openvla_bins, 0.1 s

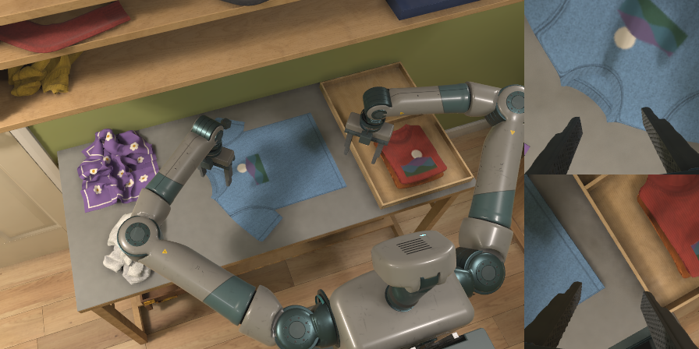R 310 -63 1451, 1 49 87, 92 33 -20, 78. L -148 8 1480, 0 49 87, 92 33 -19, 79. Base. Camera 2191, -1 -49 -87

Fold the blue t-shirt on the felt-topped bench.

125 130 135 129 134 139 142 130 132 129 128 134 139 143 128 128 128
